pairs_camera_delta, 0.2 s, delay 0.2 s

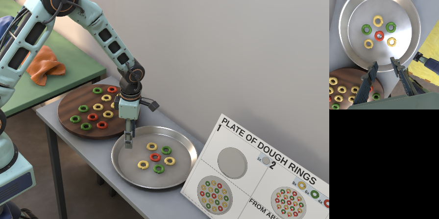R -119 96 1475, -6 77 63, -10 63 -77, 46. Base. Camera 1110, 6 -77 -64

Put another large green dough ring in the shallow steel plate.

position x=-62 y=-47 z=+50 rotation rx=+0.0 ry=+2.5 rz=+2.5 | base forward=+0 left=+0 turn_left=+0.0
